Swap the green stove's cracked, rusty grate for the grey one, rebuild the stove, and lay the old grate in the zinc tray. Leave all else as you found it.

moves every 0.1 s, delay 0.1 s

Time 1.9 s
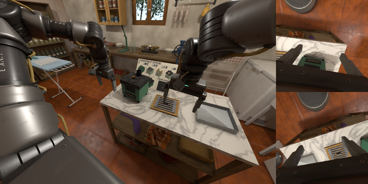C538 R542568320500600500414500551110e563476256 L449579369500600500414500551110e404494327 E531538

hold
R500497500 L500497500
R500490500e500491500 L500490500e500491500
R500481500e500482500 L500481500e500482500
R500476499e500477499 L501475499e500476499
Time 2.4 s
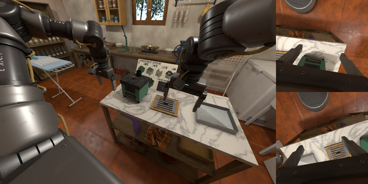C538 R542567320500600500414500551110e563477256 L449579368500600500414500551110e404495327 E531538

R500475499e500477499 L500475499e501477499
R501478499e500478500 L500478499e500478500
R501485500e501481502 L500485500e499482502
R500494500
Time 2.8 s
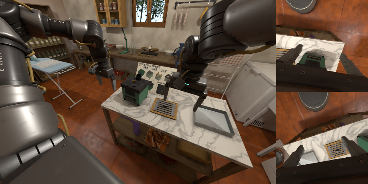C538 R542567320500600500414500551110e563477256 L449578368500600500414500551110e404494327 E531538

hold
hold
hold
hold
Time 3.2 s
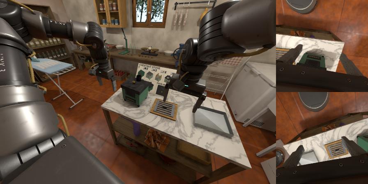C538 R542568320500600500414500551110e563476256 L449580368500600500414500551110e404494327 E531538

hold
L500499500
L499499500
L496498500500498499500
L493497500501497498500
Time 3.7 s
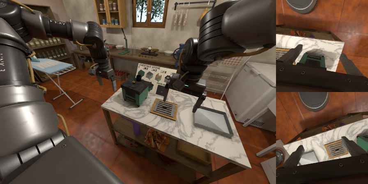C538 R542568320500600500414500551110e563476256 L449579368500600500414500550110e403494327 E531538

L491497500501497498500
L488497500501496497500e488501492
L487496501500495497500
L485496500500494496500
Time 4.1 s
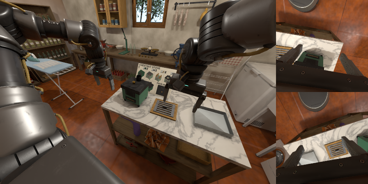C538 R542568320500600500414500551110e563476256 L445578369504600501411503546110e398495324 E531538

L484496499501494495500e478507488
L482497498501493494500e476508486
L482498498500493494500e476510486
L483500497500493493500e475514487
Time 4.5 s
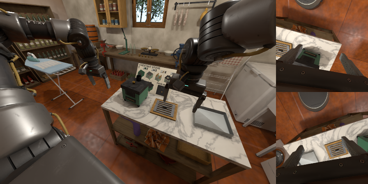C538 R542568320500600500414500551110e563476256 L439577368510599503408508538110e390497320 E531538

L484502497499493492500e474517486
L485504496499492491500e473520486
L487505495499493490500e474523487
L491507494498494490500e475526489
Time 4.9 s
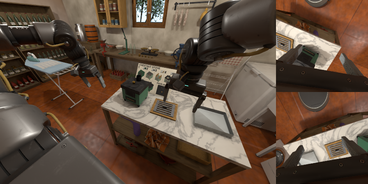C538 R542568320500600500414500551110e563476256 L432577367522598504406520528110e379505314 E531538

L495510494497494489500e477530491
L499511495497495488500
L505512495497497488500
L510513495497498488500
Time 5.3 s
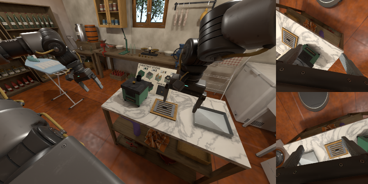C538 R542568320500600500414500551110e563476257 L429581365537593503409536520110e370517310 E531538

L516513495496499488500e490537503
L522512496496501487500e494539507
L527510496496503487500e499538511
L533508496497505488500e503537515
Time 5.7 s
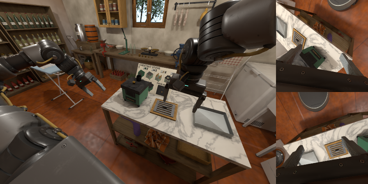C538 R542568320500600500414500551110e563476256 L435586363553585499417553516110e365533310 E531538

L537505496497506489500e508536520
L541502496497507490500
L545498495498509490500e517528525
Re500499502 L546495494499510491500e521521527
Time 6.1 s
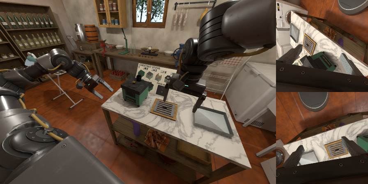C538 R542568320500600500414500551110e563476256 L450589362566574491428566520110e368548318 E531538

L547491492499511493500e524515528
L547488491500512495500e528508529
L549489491502514496500e533504533
L550498493504517497500e538498533
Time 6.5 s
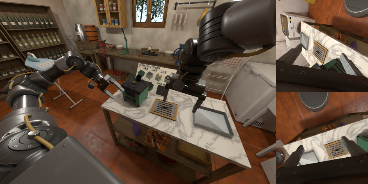C538 R542568320500600500414500551110e563476256 L472585358571567477441574532110e381555334 E531538

L550507494506519499500e543494533
L547509495508519501500e545488531
L543509496510519502500e545482528
L538507497512518503500e545476522
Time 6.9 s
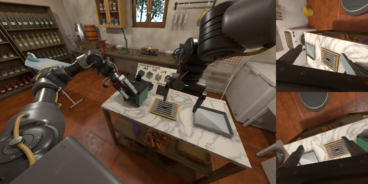C538 R542568320500600500414500551110e563476256 L490587357565568466451571550110e395552344 E531538

L532507498513517505500e544472518
L527506500513516507500e543466514
L521504504513514508500e540462509
L512502508513512509500e534464505
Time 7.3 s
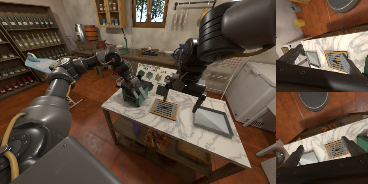C538 R542568320500600500414500551110e563476256 L504590356550578464462558572110e413541353 E531538

L502502511511509511500e529465501
L494501513510505512500e524465497
L489499515510503512500e520465494
L487496517510503512500e519465492
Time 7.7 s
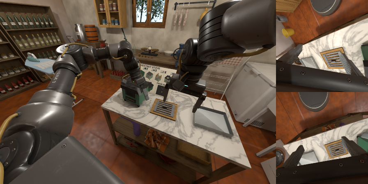C538 R542568320500600500414500551110e563476256 L506591361533590471466540585110e426526354 E531538

L486493518509502511500e518467491
L485491518509501510500e515470490
L484489518509500510500e513472489
L484488517509500509500e512475489
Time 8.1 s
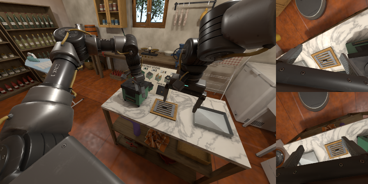C538 R542568320500600500414500551110e563476257 L500589368518597483463523590110e433513350 E531538

L485487516508499508500e510477489
L486488514507499507500e508480490
L488488512506499506500e507483491
L489490510505499505500e506486492
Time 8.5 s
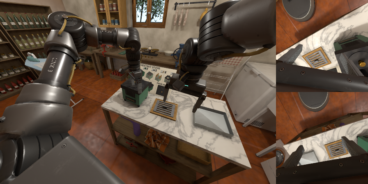C538 R542568320500600500414500551110e563476256 L494584375506600494461508592110e437503346 E531538

L491492508503499504500e505489493
L493493506502500503500
L496495504502500502500
hold
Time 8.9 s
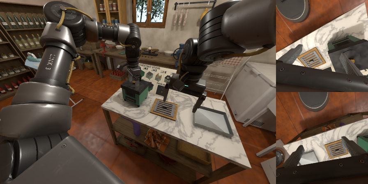C538 R542568320500600500414500551110e563476256 L489580378500600499460501592110e439498343 E531538

hold
hold
B500500501
B501500509
B503500522
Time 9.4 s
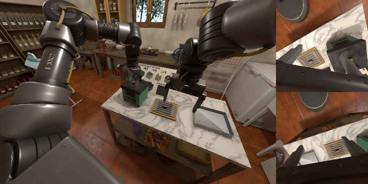C538 R542568320500600500414500551110e563476256 L489580379500600500459500591110e439498343 E531538

L498500500 B505500535
B507500546
R497500502 L497501501 B508500557
R498500501 B509501565
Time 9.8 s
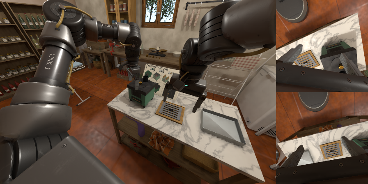C538 R542568320500600500414500551110e562476259 L489580379500600500459500591110e436498342 E531538

B510501571
L499499499 B510501574
B510501574
B510501573
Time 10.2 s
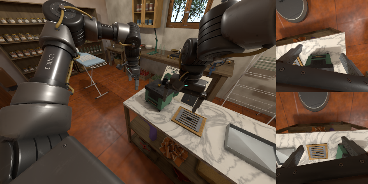C538 R542568320500600500414500551110e563476256 L489580379500600500459500591110e439498343 E531538

B510501568
B509501563
B508500554
B506500543
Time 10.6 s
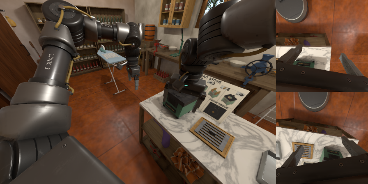C538 R542568320500600500414500551110e562476258 L489580378500600500459500591110e436498342 E531538

B504500530
L502499499 B502500518
L503499499 B503500506
R502500498 B511500500
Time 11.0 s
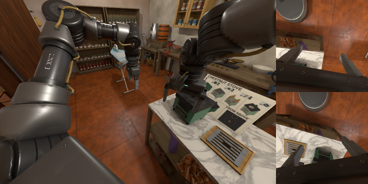C538 R542568320500600500414500551110e563476256 L489580379500600500459500591110e439498343 E531538

R503500500 B524500498
B538500497
L503504506 B549500496
B556500496
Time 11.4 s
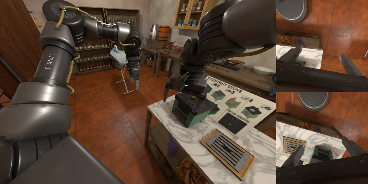C537 R542567320500600501414500551110e565476260 L489579379500600501460499591110e441498347 E531538

B558500496
B557500496
B552500497
B544500497
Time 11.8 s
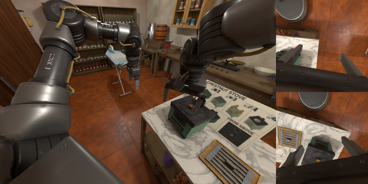C538 R542568320500600500414500551110e564476258 L489580379500600500459500591110e440498345 E531538

B533500498
B520500499
hold
hold
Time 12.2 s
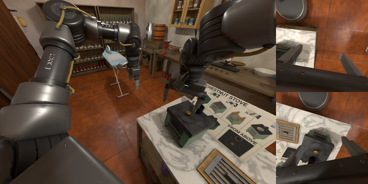C538 R542568320500600499414500551110e562476255 L489580378499600499459500591110e438498342 E531538

hold
hold
hold
hold
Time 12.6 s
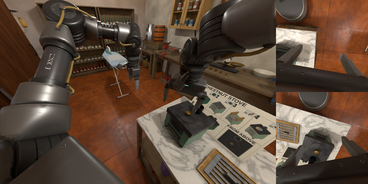C537 R542568320500600500414500551110e563476257 L489580379500600500459500591110e439498344 E531538

hold
hold
hold
hold
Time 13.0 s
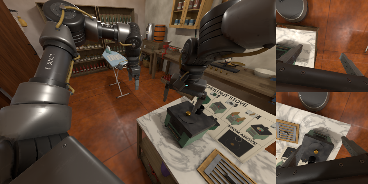C538 R542568320500600500414500551110e563476256 L489580379500600500459500591110e439498343 E531538

hold
E487502
E461506
E428511
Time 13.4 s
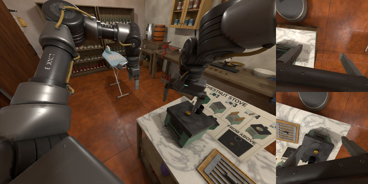C538 R539568321500600500412500548110e562476258 L485580378500600500457500590110e436498341 E530538

E397516
E376519
E368520
E374519
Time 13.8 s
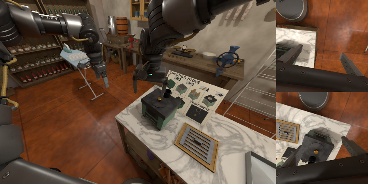C541 R503566330500600500401500513110e547475280 L432578364500600500427500569110e399497312 E509541

E395516
E428511
hold
hold
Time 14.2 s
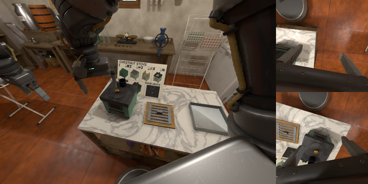C545 R453565320500600500407500463110e515473297 L374577314500600500403500524110e371495253 E479546

hold
hold
hold
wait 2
R501502503500506500460
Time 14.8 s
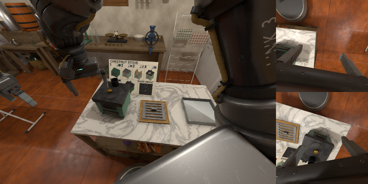C546 R450565318500600500408500460110e513473298 L371577310500600500402500521110e370495249 E477546

R501505507500513500460
R501509512500522500460
R502512516500529500460e499512521
R503514518500533500464e500516526
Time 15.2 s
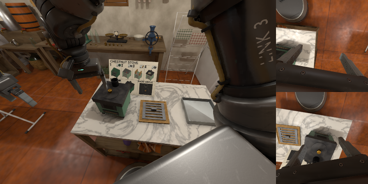C546 R450567321500600500403500477086e513475301 L371577310500600500402500521110e370495249 E477546

R502515519500534500500
R502515519500534500500
R502514519501534500500
R503514518501534500500
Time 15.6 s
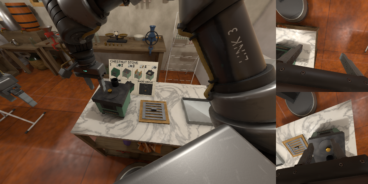C546 R451574330500600500405500531050e512483312 L371577310500600500402500521110e370495249 E477546

R503513518500534500500
R503514519500535500500
R502514519500535500500
R502514518500534500500
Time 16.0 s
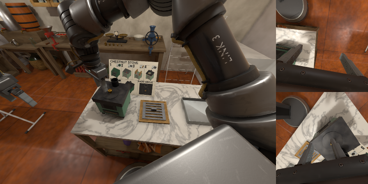C546 R451579337500600500428500569050e512488318 L371577310500600500402500521110e370495249 E477546

R502514518500534500500
R502514518501534500500
R503514519501534500500
R503514519500534500500
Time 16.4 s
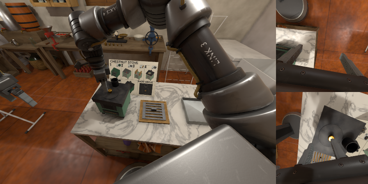C546 R452585345500600500475500597050e512497326 L371577310500600500402500521110e370495249 E477546

R502514517500532500500
R501511513500525500500
R501507509501518500500
R501503505501509500500
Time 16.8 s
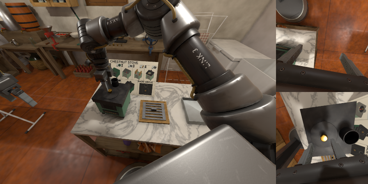C546 R453590351500600499513501599050e511503329 L371577310500600500402500521110e370495249 E477546

hold
R500500500500500500500
hold
hold
R500507500
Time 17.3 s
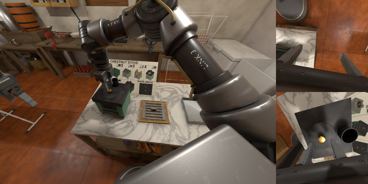C546 R453591353500600500521500598050e511504330 L371577310500600500402500521110e370495249 E477546

R499515499
R499522499
R500524500
R500521500
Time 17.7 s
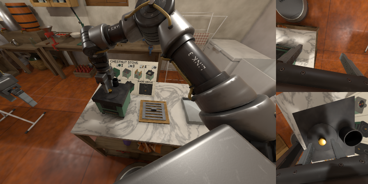C546 R453598352500600500521500598050e510509332 L371577310500600500402500521110e370495249 E477546

R500515500
R500508499
R501503499
hold
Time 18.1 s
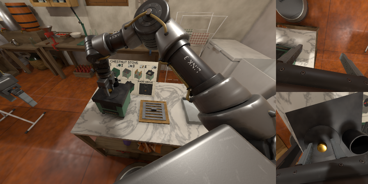C546 R453603352500600500521500598050e510511333 L371577310500600500402500521110e370495249 E477546

R500500500500500500460
R500500500500500500460
R500500500500500500460
R500499500500500500460
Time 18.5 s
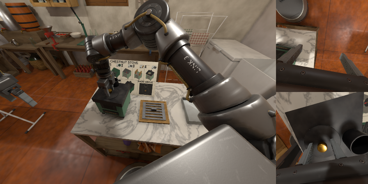C546 R453604352500600500521500598034e510511333 L371577310500600500402500521110e370495249 E477546

R500499500500500500466
hold
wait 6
R500489500
R501477500
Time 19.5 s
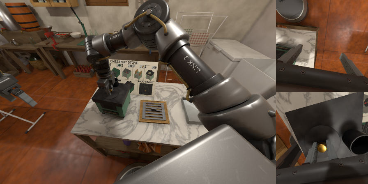C546 R453603352500600500521500598025e510511333 L371577310500600500402500521110e370495249 E477546

R501461500
R505452500
R521458505
R539474511
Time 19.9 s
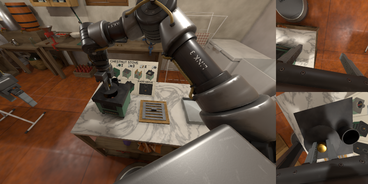C546 R453590352500600500521500598025e512503330 L371577310500600500402500521110e370495249 E477546

R551489515
R555498517e548489513
R555504516e547493512
R554506514e547497511
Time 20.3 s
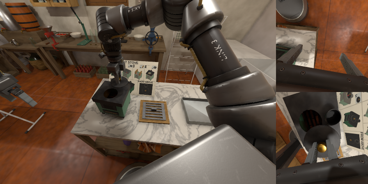C546 R474584359500600500521500598025e533496335 L371577310500600500402500521110e370495248 E477546

R553508513e548505513
R552509513e547511513
R553511515
R554512515e547516510
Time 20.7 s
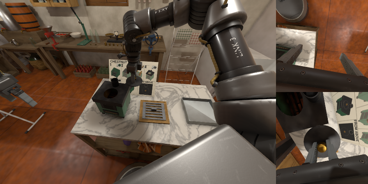C546 R497588366500600500521500598025e554499341 L371577310500600500402500521110e370495249 E478546

R553513514
R552514514
R551514514
R551514514
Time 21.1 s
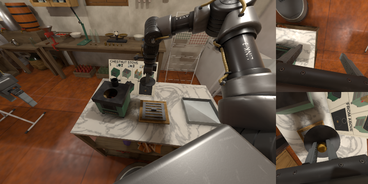C546 R516594371500600500521500598025e568504343 L371577310500600500402500521110e370495248 E477546

R552516514e540520499
R551517514
R552518514
R551518514
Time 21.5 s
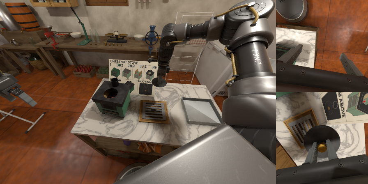C546 R537601378500600500521500598025e584512343 L371577310500600500402500521110e370495249 E478546

R551519513e531522495
R549519513
R550520514
R549520514e522522495
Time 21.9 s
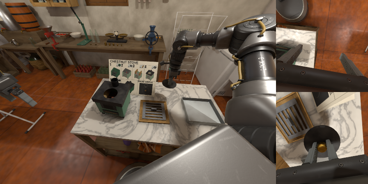C546 R561611385500600499521501598025e599522341 L371577310500600500402500521110e370495249 E478546

R548522513
R548524513e516525497
R547524513e512523498
R547526513e509524499
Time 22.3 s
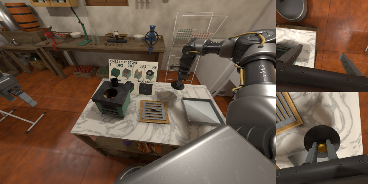C546 R579620391500600499521501598025e605530339 L371577310500600500402500521110e370495249 E477546

R545528513e506525500
R544530513e501527503
R539533512e496527506
R535537510
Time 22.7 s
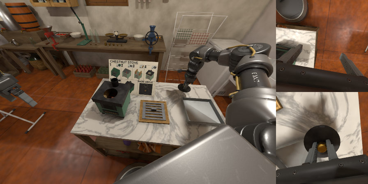C546 R598632396500600499521501598025e607541340 L371577310500600500402500521110e370495249 E477546

R524536507
R512531504
R503523502
R500513500
